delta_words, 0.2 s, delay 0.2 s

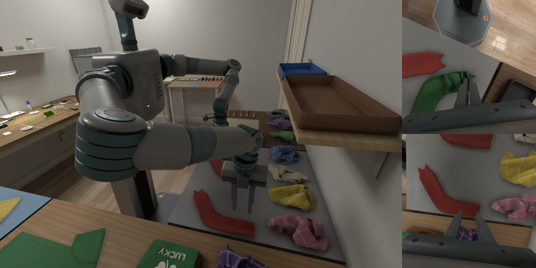R 110 517 456, 0 100 1, 96 0 -28, 38. L 81 597 981, -2 100 6, -27 -6 96, 4. Camera 1377, -2 46 89, 100 5 0

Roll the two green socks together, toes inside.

R right 0 L right 3 up 15 near 11 tipaway 13 tipleft 3 open 2
